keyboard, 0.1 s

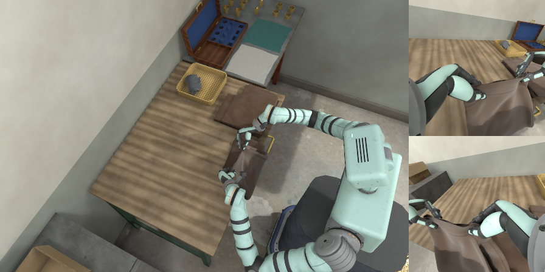R 105 1186 623, -24 60 -76, -88 21 44, 0, tips 11 29 105, 18 40 105, 3 41 106. L 58 1200 518, 46 63 63, 88 -20 -44, 1, tips 11 -28 106, 18 -41 105, 5 -41 106. Base. Camera 2148, -4 86 50, 100 5 0

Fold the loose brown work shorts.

R> a3 f2 w2 k1 L> a3 f2 w2 k1 x1
